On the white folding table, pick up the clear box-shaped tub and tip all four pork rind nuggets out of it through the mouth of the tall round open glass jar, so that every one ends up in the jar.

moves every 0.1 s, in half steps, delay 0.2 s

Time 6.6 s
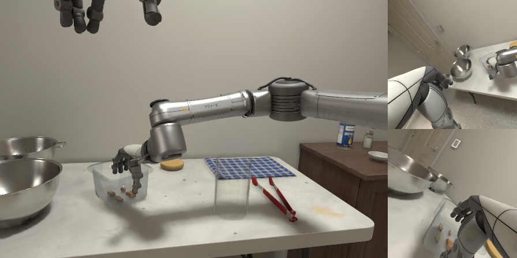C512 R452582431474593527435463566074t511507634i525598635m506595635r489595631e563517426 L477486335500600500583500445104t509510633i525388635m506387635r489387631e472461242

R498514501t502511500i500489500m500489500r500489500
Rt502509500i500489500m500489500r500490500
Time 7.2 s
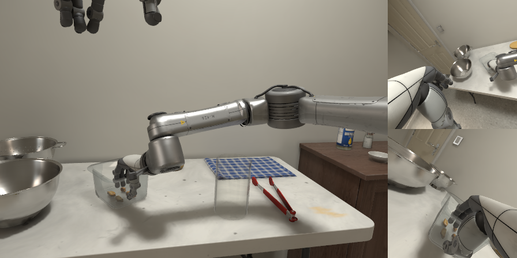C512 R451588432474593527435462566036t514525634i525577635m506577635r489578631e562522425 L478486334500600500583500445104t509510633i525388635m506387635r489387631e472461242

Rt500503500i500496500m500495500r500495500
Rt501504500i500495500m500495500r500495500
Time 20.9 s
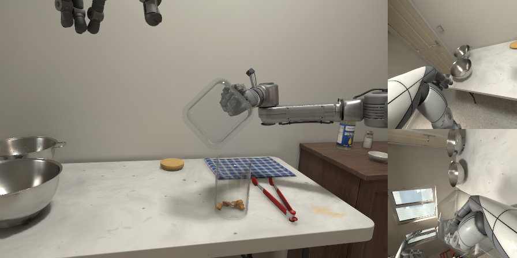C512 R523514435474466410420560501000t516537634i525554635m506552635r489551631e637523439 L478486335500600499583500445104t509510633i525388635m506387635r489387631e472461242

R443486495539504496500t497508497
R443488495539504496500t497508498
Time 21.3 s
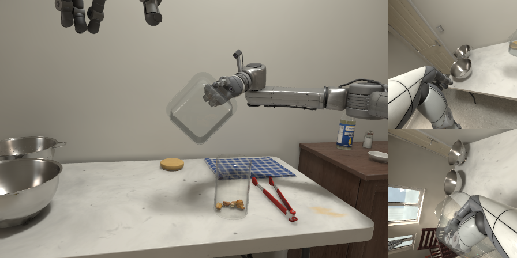C512 R510512435472494404422560519000t516537634i525554635m506552635r489551631e625518441 L478486335500600499583500445104t509510633i525388635m506387635r489387631e472461242

R445496495539506496500t497509497
R446498492539506496500t497509497
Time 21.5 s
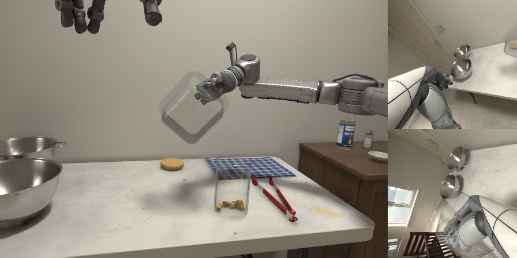C512 R504513435471508405423558528000t516537634i525554635m506552635r489551631e619515442 L478486335500600499583500445104t509510633i525388635m506387635r489387631e472461242

R449502493540506498500t497509497
R449504493540506498500t497509497
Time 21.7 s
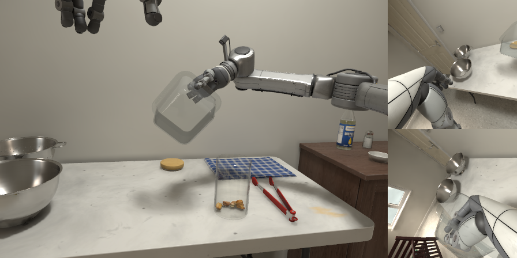C512 R498513435470521407425555537000t516537634i525554635m506551635r489551631e614511441 L478486335500600499583500445104t509510633i525388635m506387635r489387631e472461242

R449508493540506498500t497509497
R450510491540506498500t497509497e456464491
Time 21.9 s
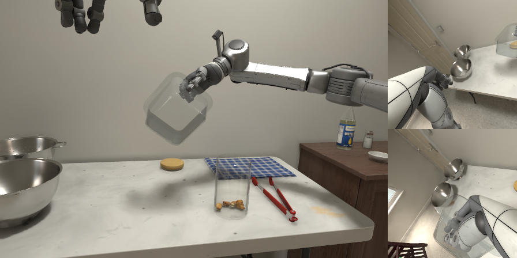C512 R493515435469535412426550546000t516537634i525554636m506551635r489551631e610508441 L478486335500600500583500445104t509510633i525388635m506387635r489387631e472461242

R450512491540506498500t496509497
R452516492540506498500t496509497
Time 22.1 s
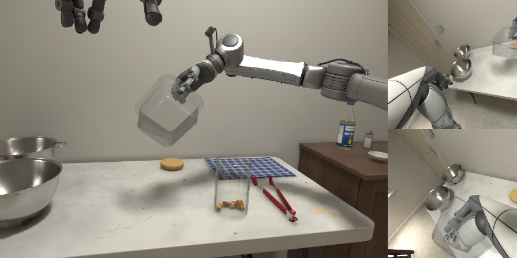C512 R487517435468547418428544553000t516537634i525554636m506552635r489551631e605505440 L478486335500600499583500445104t509510633i525388635m506387635r489387631e472461242

R452522492540506500500t497509497m500499499
R454526491539506501500t496509497
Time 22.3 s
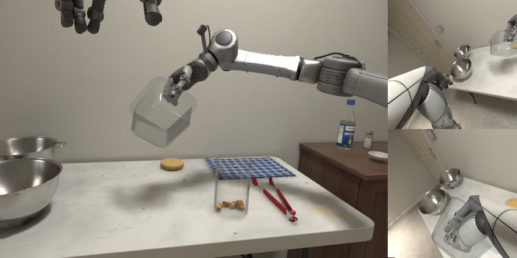C512 R482519434467558426429536560000t516537634i525554635m506551635r489551631e602501439 L478486335500600500583500445104t509510633i525388635m506387635r489387631e472461242

R455528489539506501500t497509497
R455534489540506500500t497509497
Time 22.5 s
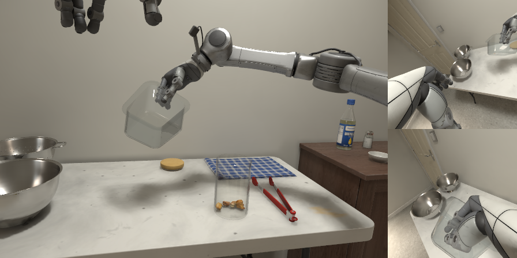C512 R477522434466568436430528566000t516537634i525554635m506552635r489551631e598499438 L478486335500600500583500445104t509510633i525388635m506387635r489387631e472461242

R455538489541506502500t497509497
R457544488541504502500t497509497
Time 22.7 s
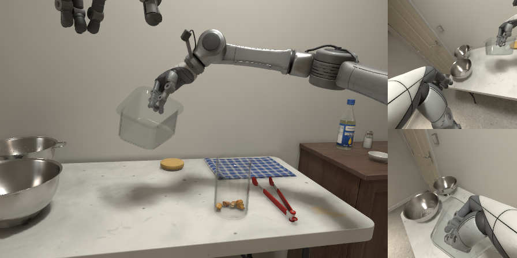C512 R472526434465576446432519571000t516537634i525553635m506552635r489551631e594496437 L478486335500600499583500445104t509510633i525388635m506387635r489387631e472461242

R459550487540504500500t497510497
R462560488540504500500t497510497
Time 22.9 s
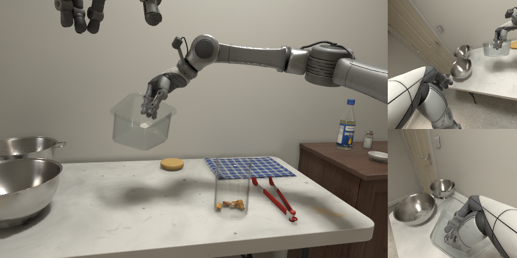C512 R467531434464583458433508574000t516537634i525553635m506552635r489551631e591494436 L478486335500600500583500445104t509510633i525388635m506387635r489387631e472461242

R463568486541504502500t497510497r500499500
R465576487541502502500t497510497
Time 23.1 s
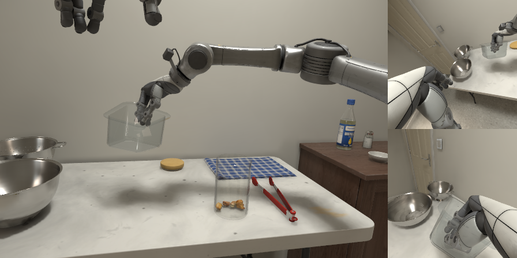C512 R462537434464589471434498575000t516536634i524553635m506552635r489551631e586493434 L478486335500600500583500445104t509510633i525388635m506387635r489387631e472461242

R469584486541500502500t497510497
R474598486540500500500t497510497e435520473
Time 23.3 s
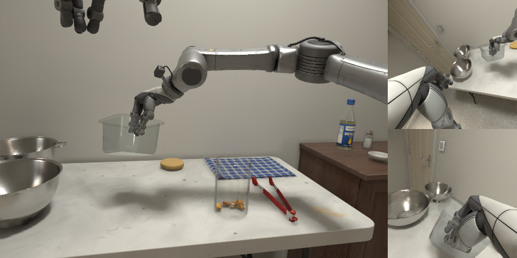C512 R458545433463592484435487574000t516536634i524553635m506552635r489551631e582492432 L478486335500600500583500445104t509510633i525388635m506387635r489387631e472461242

R478608487540500500500t497510497
R483612489539500501500t497510497r500498499
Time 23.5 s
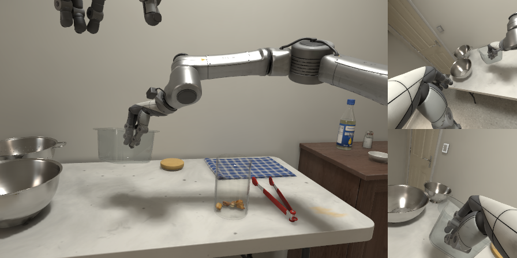C512 R455554433463593497434476572000t516536634i524552635m506552635r489551631e576492430 L478486335500600500583500445104t509510633i525388635m506387635r489387631e472461242

R490608489534502500500t497511498
R495590493522502501500t497511497i498493497
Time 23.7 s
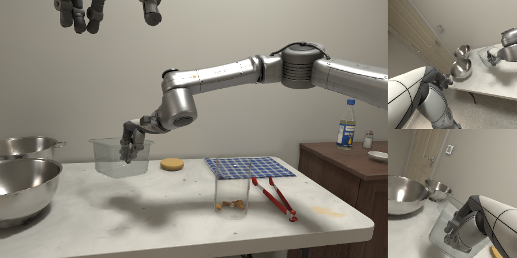C512 R452565432464593510434467567000t516536634i524552635m506552635r489551631e570495427 L477486335500600500583500445104t509510633i525388635m506387635r489387631e472461242

R502570495t497511497m500499500
R506550498t497511497
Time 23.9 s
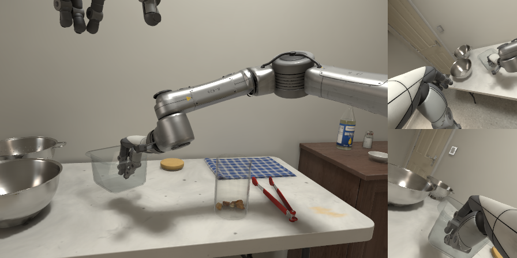C512 R451576432464591520434460564000t516535634i524552635m506552635r488551631e564501425 L477486335500600500583500445104t509510633i525388635m506387635r489387631e472461242

R506534498t497512497
R504520499t497512496
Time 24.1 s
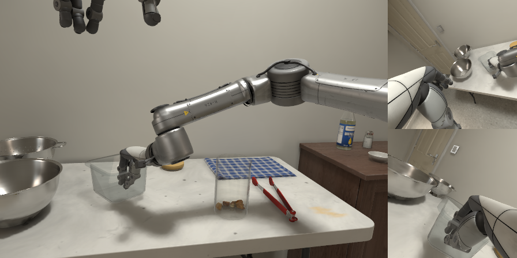C512 R451583432464591521434459563000t516535634i524552635m506552635r488552632e562506424 L477486335500600500583500445104t509510633i525388635m506387635r489387631e472461242

R502512499t497512496
Rt497511496
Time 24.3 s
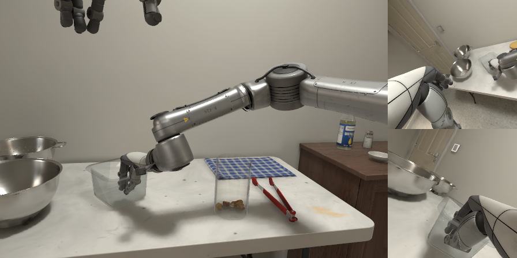C512 R451586432464591521434459563000t516535635i524552635m506552635r488552632e561508424 L478486335500600500583500445104t509510633i525388635m506387635r489387631e472461242

R502508499t497511497
Rt497511497
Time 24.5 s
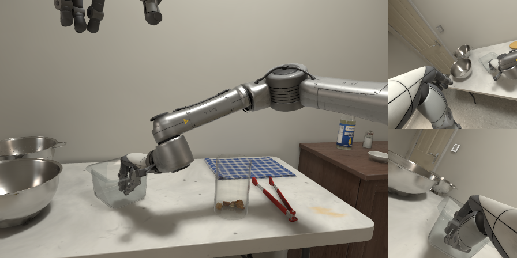C512 R451586432464591522434459563000t516536634i524552635m506552635r488552632e561509424 L478486334500600500583500445104t509510633i525388635m506387635r489387631e472461242

Rt497511497
Rt497507498i500496498
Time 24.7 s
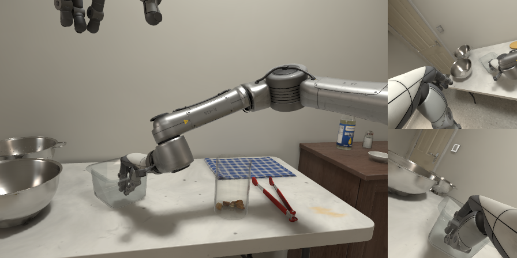C512 R451587432464591522434459563000t516536634i524552635m506552635r488552632e561509424 L478486334500600500583500445104t509510633i525388635m506387635r489387631e472461242

R503500497t499502500i500499500m500500499r500499500
R504494494t500499500i499500500m500501500r500501500
R504492492i499500500
R506486493t500500499i499499499m500501500r500501500
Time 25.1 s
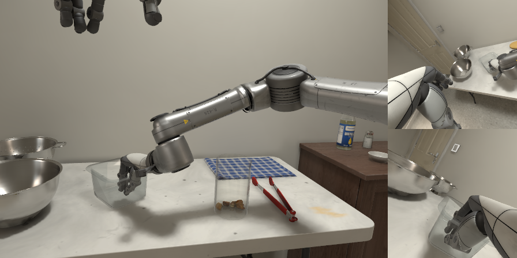C512 R451586432464591522434459563001t516536634i524553635m506552635r488552632e561509424 L478486334500600500583500445104t509510633i525388635m506387635r489387631e472461242

R508474493t500501499i500502500m500502500r500502500
R508458493t500500499i501508501m500504500r500504500
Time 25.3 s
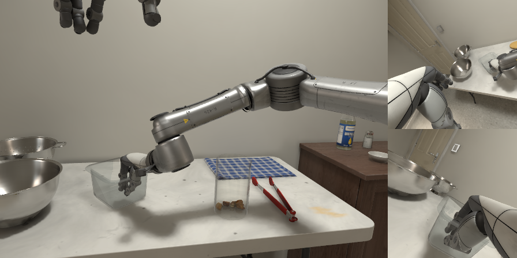C512 R451586431464591522434459563004t516532635i523553635m506552635r488552632e561509424 L477486335500600500583500445104t509510633i525388635m506387635r489387631e472461242

R506436493t500498499i501514499m500509500r500509500
R506418493t499495499i501523498m500515500r500514500
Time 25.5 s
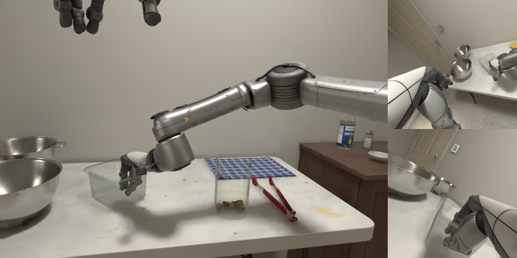C512 R452584431464591522434459563006t515530634i523551635m506553635r488553632e562507424 L477486335500600500583500445104t509510633i525388635m506387635r489387631e472461242

R508404497t498490499i501520499m500517500r500517500
R511398494t500499500i501504501m500505500r500506500
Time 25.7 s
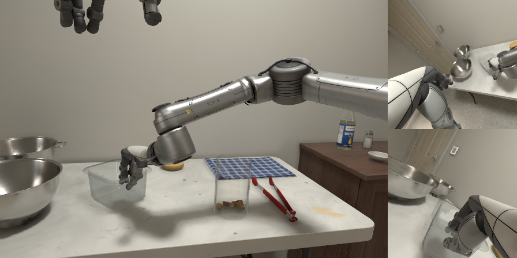C512 R452578430464591522435459563012t515529634i523557636m506557635r488557632e563504425 L478486335500600500583500445104t509510633i525388635m506387635r489387631e472461242

R520398491t500500501i501498501m500502500r500504500
R529406485t499497500i500503500m500506500r500507500e528444500
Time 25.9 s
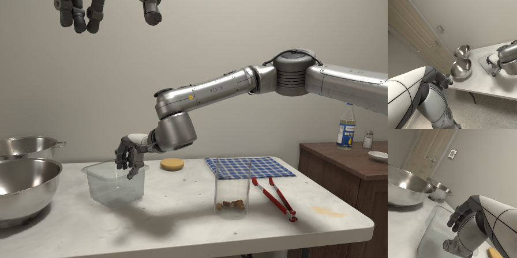C512 R453569430463590522435458563030t514524634i524572634m506568635r488568632e565498425 L478486334500600500583500445104t509510633i525388635m506387635r489387631e472461242

R531424485t499492500i500510500m500511500r500511500e525452499
R525446487t498489500i500512500m500512500r500512500
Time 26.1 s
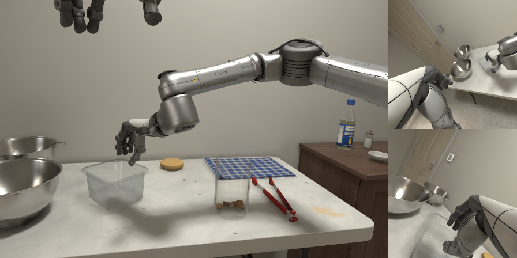C512 R454558429464590522435458563030t514524634i525570635m506569635r488570632e568491425 L477486334500600500583500445104t509510633i525388635m506387635r489387631e472461242

R516472492t498489500i500511500m500511500r500511500
Rt498489500i500511500m500511500r500511500
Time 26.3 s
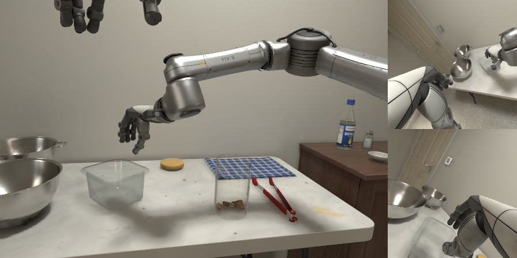C512 R457550427463590522435458563040t514520634i525576635m506576635r488577632e572486425 L478486334500600500583500445104t509510633i525388635m506387635r489387631e472461242

Rt498489500i500511500m500511500r500511500
Rt498489500i500511500m500511500r500511500
